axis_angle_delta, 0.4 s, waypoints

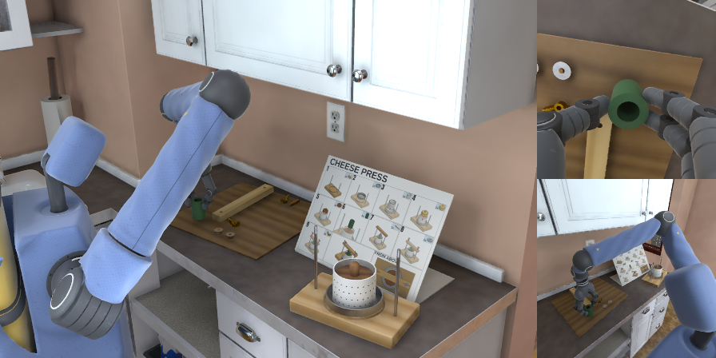R 482 296 996, 0 0 -100, -54 84 0, 36, tips 0 -30 176, 15 29 178, -15 29 177. Base. Camera 30 -1475 1826, 34 86 -39, 93 -38 -3

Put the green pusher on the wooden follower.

position: 2.5 -7.7 2.3; rotation: -0.85 0.41 -0.34 0.1; gripper: 2.2; thumb: 0.0 1.3 -0.4; index: 0.0 -1.0 -0.3; middle: 0.0 -1.1 -0.3
base: 0.0 0.0 0.0
